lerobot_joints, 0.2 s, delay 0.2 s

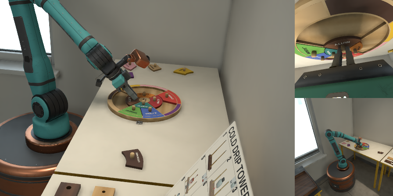R joints 8 -21 142 47 36 -74, 503 37 36, 54 36 -76, -55 83 0, 13. Base. Camera 1132 -1115 687, -39 80 -45, 88 46 6
{"j1.pos": 7.6, "j2.pos": -20.8, "j3.pos": 141.9, "j4.pos": 46.6, "j5.pos": 36.1, "j6.pos": -74.3, "grip.pos": 11, "forward.pos": 0.0, "left.pos": 0.0, "turn_left.pos": 0.0}

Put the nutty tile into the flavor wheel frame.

{"j1.pos": 7.9, "j2.pos": -20.6, "j3.pos": 141.9, "j4.pos": 46.9, "j5.pos": 36.5, "j6.pos": -75.2, "grip.pos": 31, "forward.pos": 0.0, "left.pos": -0.1, "turn_left.pos": 0.0}
